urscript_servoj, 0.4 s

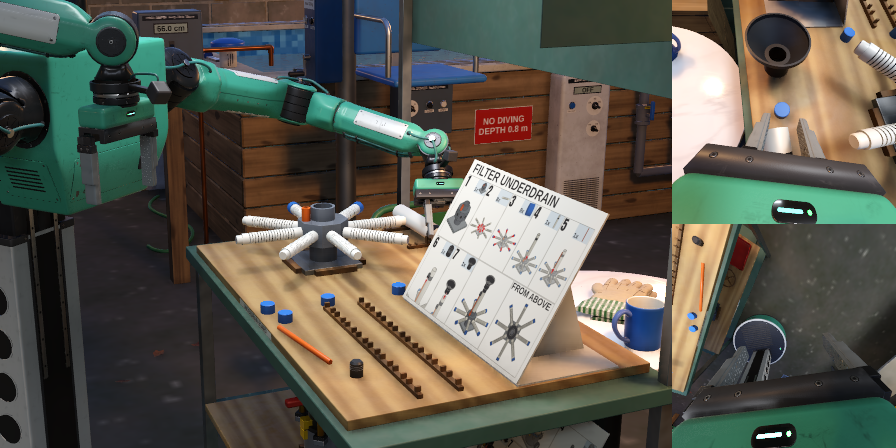R joints -17 128 25 119 -57 76 -142, 459 -349 355, 0 0 -100, 0 -100 0, 110. L joints 36 74 -47 77 -62 61 -73, 587 541 68, 33 -55 -77, -85 -53 1, 40. Torso joints 697. Base. Camera 1386 -1408 698, -46 84 -28, 88 48 -1
servoj([-0.3013, 2.2262, 0.4334, 2.0686, -0.9881, 1.3325, -2.4719]) # right
rq_move(0) # right
servoj([0.6265, 1.2856, -0.8188, 1.3455, -1.0779, 1.0679, -1.2747]) # left
rq_move(161) # left
set_torso([0.697])
set_base([0.000, 0.000, 0.0000])

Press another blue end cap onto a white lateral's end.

servoj([0.6355, 1.2154, -0.8370, 1.3126, -1.1255, 1.0409, -1.2623]) # left
set_base([0.000, 0.000, 0.0004])
